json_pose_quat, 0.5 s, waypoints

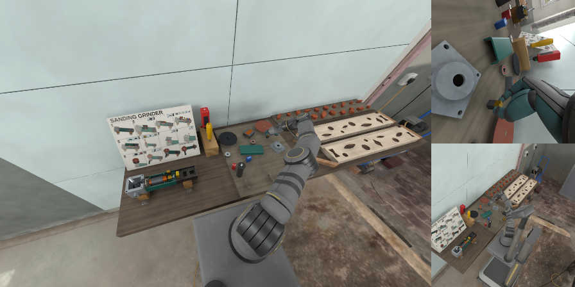R 522 -341 38, 46 -8 -88, 18 98 0, 2, tips 13 29 104, 13 51 105, 6 37 57. Base. Camera 14 137 676, 63 -17 -76, -27 -96 0
{"arm": {"position": [0.522, -0.341, 0.038], "rotation": [0.242, 0.090, 0.966, -0.020], "gripper": 0.002, "thumb": [0.013, 0.029, 0.104], "index": [0.013, 0.051, 0.105], "middle": [0.006, 0.037, 0.057]}, "base": [0.000, 0.000, 0.000]}

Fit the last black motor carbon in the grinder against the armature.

{"arm": {"position": [0.499, -0.272, 0.068], "rotation": [0.238, 0.094, 0.966, -0.021], "gripper": 0.000, "thumb": [0.014, 0.039, 0.101], "index": [0.015, 0.041, 0.102], "middle": [0.006, 0.037, 0.053]}}
